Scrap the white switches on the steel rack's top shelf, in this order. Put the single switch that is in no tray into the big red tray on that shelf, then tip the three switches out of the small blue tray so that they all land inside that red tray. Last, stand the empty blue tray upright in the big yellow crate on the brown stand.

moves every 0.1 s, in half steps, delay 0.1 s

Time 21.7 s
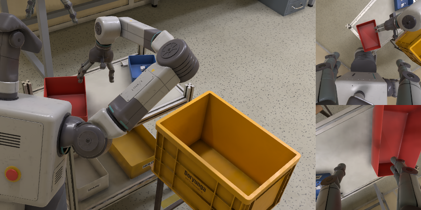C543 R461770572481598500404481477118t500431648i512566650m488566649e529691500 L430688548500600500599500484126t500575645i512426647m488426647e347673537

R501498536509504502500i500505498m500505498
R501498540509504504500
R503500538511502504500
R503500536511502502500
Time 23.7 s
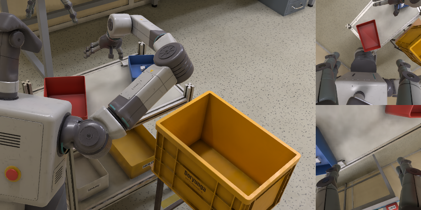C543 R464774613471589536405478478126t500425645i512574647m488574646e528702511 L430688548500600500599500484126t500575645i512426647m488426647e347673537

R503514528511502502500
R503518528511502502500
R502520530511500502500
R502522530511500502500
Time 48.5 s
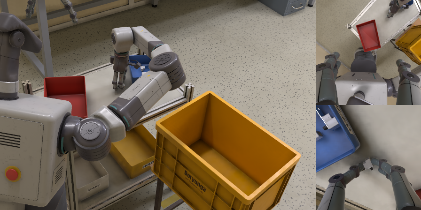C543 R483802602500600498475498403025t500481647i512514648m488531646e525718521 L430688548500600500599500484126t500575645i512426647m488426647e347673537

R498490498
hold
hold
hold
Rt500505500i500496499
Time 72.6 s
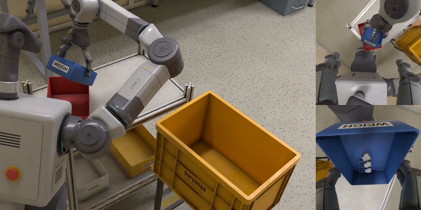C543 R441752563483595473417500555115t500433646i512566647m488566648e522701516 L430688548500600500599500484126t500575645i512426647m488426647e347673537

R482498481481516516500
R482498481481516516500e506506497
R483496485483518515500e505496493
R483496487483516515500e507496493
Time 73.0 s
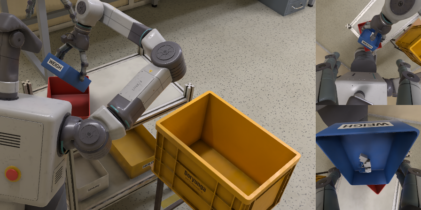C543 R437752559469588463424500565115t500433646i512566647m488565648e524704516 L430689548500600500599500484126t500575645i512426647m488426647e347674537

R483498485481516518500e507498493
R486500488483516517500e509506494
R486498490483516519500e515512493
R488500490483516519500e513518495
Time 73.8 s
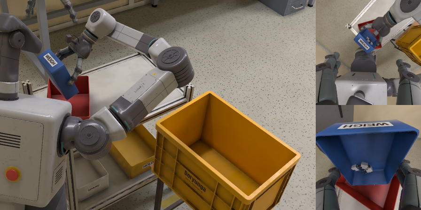C543 R431753555441567455440500580115t500433646i512566647m488565648e530706511 L430689548500600500599500484126t500575645i512426647m488426647e347674537

R495498495497502505500
R497498496498500502500
hold
hold
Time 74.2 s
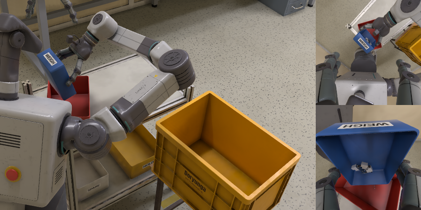C543 R431753555437563455442500581115t500433646i512566647m488565648e531708511 L430688547500600500599500484126t500575645i512426647m488426647e347674537

R500496498
hold
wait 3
R500498498498502502500
R500498498497502505500
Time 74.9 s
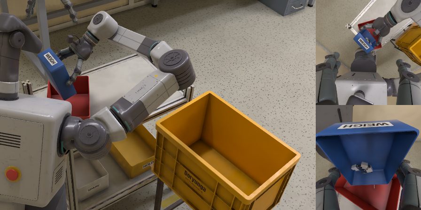C543 R431753555437563455442500581115t500433646i512566647m488565648e531708511 L430688548500600500599500484126t500575645i512426647m488426647e347674537

R500498498495504507500
R498498500494506509500
R500498500490508514500
R502500502489508516500
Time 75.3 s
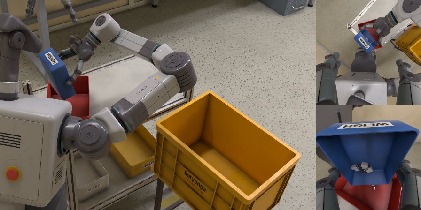C543 R431753555433559455444500583115t500433646i512566647m488565648e533710510 L430688548500600500599500484126t500575645i512426647m488426647e347674537

R502500502489508518500
R502502502489508518500
R502502500489508518500e506516499
R500502500489508518500
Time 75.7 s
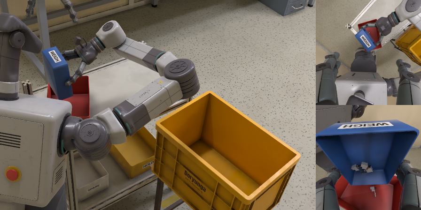C543 R431753556424546455449500586115t500433646i512566647m488565648e536715509 L430689548500600500599500484126t500575645i512426647m488426647e347674537

R500500502489508518500
R502504502489508518500e504518501
R503504504491506518500
R502504502491508518500e504514499
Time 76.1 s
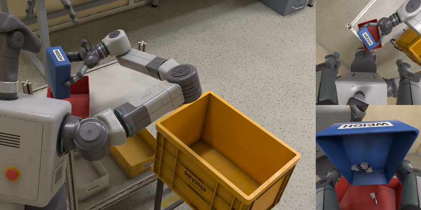C543 R432754557415530457454500589115t500433646i512566647m488565648e538719507 L430689548500600500599500484126t500575645i512426647m488426647e347673537

R504504501489508518500
R508504501490508520500e502514502
R509504502491506520500e501514504
R509506502491504520500
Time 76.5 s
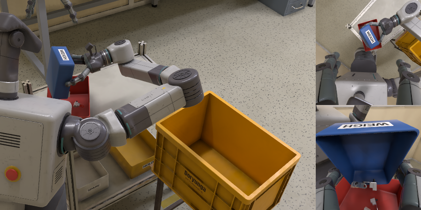C543 R433755557410517459459500591115t500433646i512566647m488565648e539721506 L430688547500600500599500484126t500575645i512426647m488426647e347673537

R508504501491502520500e498520509
R508504501491502520500e494514511
R508504501491502520500e494516511
R511506502491502520500
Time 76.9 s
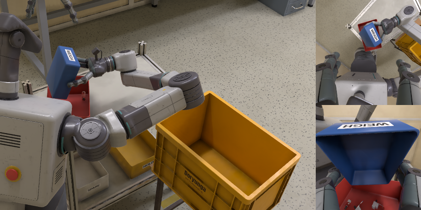C543 R435756558408501461461500592115t500433646i512566647m488565648e540724506 L430688548500600500599500484126t500575645i512426647m488426647e347673537

R511504502491502518500
R509500502493500516500e492512514
R504498501496500511500e489502516
R500498500497500507500
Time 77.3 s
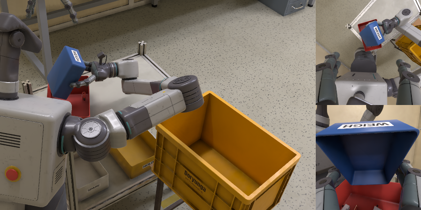C543 R438757559408487462462500592115t500433646i512566647m488565648e540728507 L430689548500600500599500484126t500575645i512426647m488426647e347673537

hold
R500498498
hold
hold
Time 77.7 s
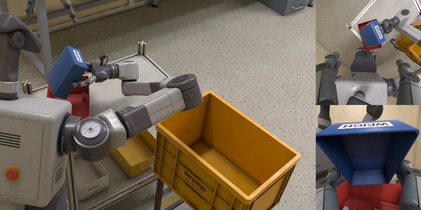C543 R438757559409484462462500592115t500433646i512566647m488565648e539727508 L430688547500600500599500484126t500575645i512426647m488426647e347673537

hold
hold
R500492500502498498500
R502490502504498491500
R505486505506496487500
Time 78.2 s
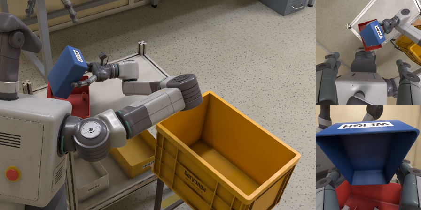C543 R438757560409485461461500592115t500433646i512566647m488565648e539727508 L430688548500600500599500484126t500575645i512426647m488426647e347673537

R509484504509496482500
R518480507512494475500
R524478508513492471500
R530476507513490471500
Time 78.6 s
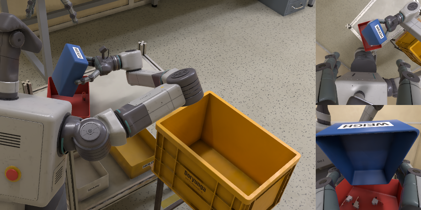C543 R442755561409502458458500591115t500433646i512566647m488565648e539721507 L430688548500600500599500484126t500575645i512426647m488426647e347673537

R535476504515490473500t500519503i500479503
R541476501517490472500
R542476498515488473500
R546476498515488471500
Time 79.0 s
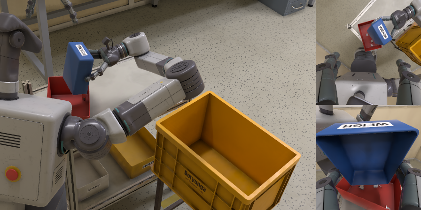C543 R451751562416527452451500587115t500433646i512565647m488565648e537710504 L430688548500600500599500484126t500575645i512426647m488426647e347673537

R550478495517488470500
R559480489517488472500
R568482485518488474500
R576480484518488476500e506484479
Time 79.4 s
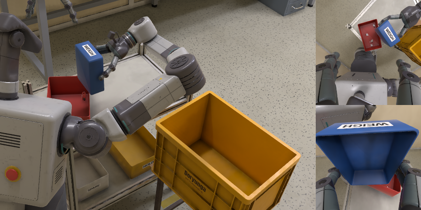C543 R464748560428548451444500583115t500433646i512565647m488565648e537703500 L430688548500600500599500484126t500575645i512426647m488426647e347673537

R578480482516488479500
R580480479514488479500
R579482477513488481500
R577482476513486483500
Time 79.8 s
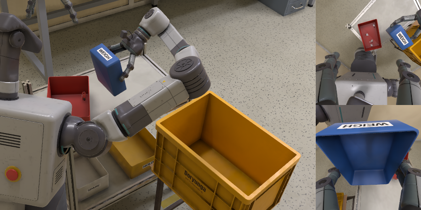C543 R479746557438562451438500579115t500433646i512565647m488565648e539701494 L430688548500600500599500484126t500575645i512426647m488426647e347673537

R576484474515486483500e510498478
R579484477515486483500e512502475
R580486479515486483500
R582490479515482483500
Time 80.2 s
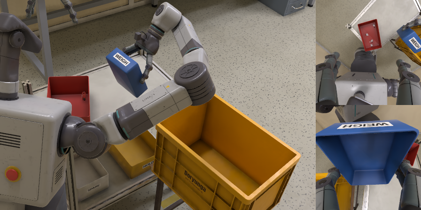C543 R499743551453575454430500572115t500433646i512565647m488565648e543700485 L430689548500600500599500484126t500575645i512426647m488426647e347673537

R577492478516478485500
R580494473516476485500e504490475
R582494471516476487500e500482469
R582494471516474487500e496474466
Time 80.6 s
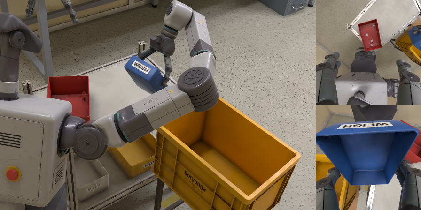C543 R516743547467584457420500560115t500433646i512565647m488565648e545699477 L430688548500600500599500484126t500575645i512426647m488426647e347673537

R576494470516472489500e492472469
R570494471516472489500e492472467
R568496469517470491500e493476465
R566494470517470491500e491476463
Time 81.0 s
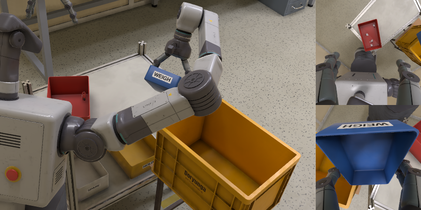C543 R531743542480590461411500545115t500433646i512565647m488565648e544695470 L430688548500600500599500484126t500575645i512426647m488426647e347674537

R564496470517470493500e491476463
R560494473515472493500e489476463
R554494476517472495500e487478464
R549498477517472495500e491486463
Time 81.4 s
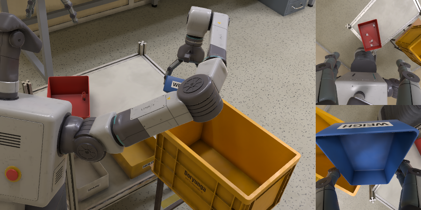C543 R546743535493595471403499523115t500433646i512565647m488565648e542690458 L430688547500600500599500484126t500575645i512426647m488426647e347673537

R543500478518472497500e495494462
R543498478520472496500e499500460
R542500476520472496500e506518456
R538502477518474499500e513532459
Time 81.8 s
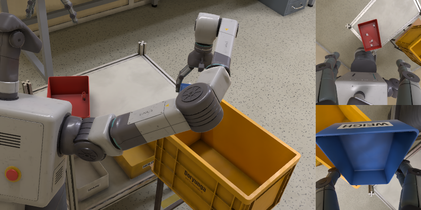C543 R555744532499598482400500505115t500433646i512565647m488565648e542690450 L430688548500600500599500484126t500575645i512426647m488426647e347673537

R534506477518474501500
R531508480518474501500
R529508480519472503500
R525508481519472503500
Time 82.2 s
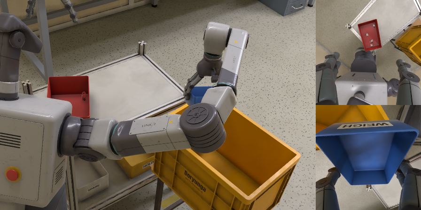C543 R563747528500600497401500483115t500433646i512565647m488565648e545700437 L430688548500600500599500484126t500575645i512426647m488426647e347674537

R525510483519472503500
R526510485517474505500
R524512487515474505500
R524512487516472507500
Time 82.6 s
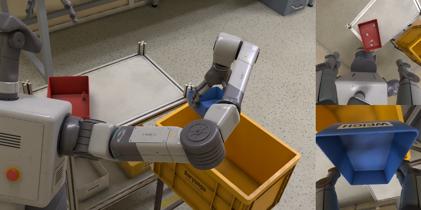C543 R568749526497600509406500466115t500433646i512565647m488565648e545704431 L430688548500600500599500484126t500575645i512426647m488426647e347674537

R520510488516472507500
R516512489516472509500
R513514492516472507500
R511516492516472509500
